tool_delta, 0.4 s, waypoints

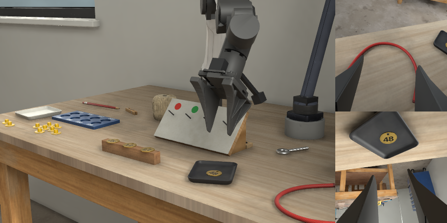R 103 266 974, -36 80 -48, 80 0 -60, 46. L 315 245 796, -85 48 -22, -28 -5 96, 75. Camera 361, 0 23 97, 100 2 0

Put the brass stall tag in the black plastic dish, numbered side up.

done
